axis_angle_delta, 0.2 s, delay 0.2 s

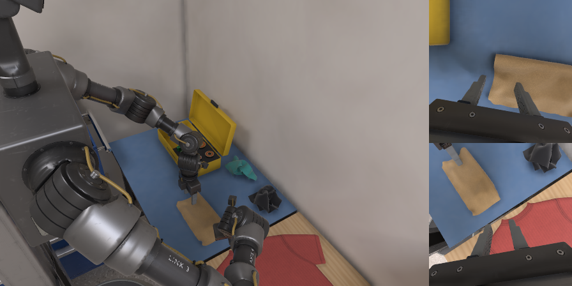R 475 -191 144, 24 35 -91, 93 -36 11, 33. L 475 106 31, 0 0 -100, -1 -100 0, 57. Base. Camera 88 -672 1072, 41 64 -65, 85 -52 3

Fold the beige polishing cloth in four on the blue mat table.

right position: 0.0 0.0 0.0
left position: 0.0 -0.1 -1.9; rotation: 0.54 0.82 0.19 0.1
base: 0.0 0.0 0.0
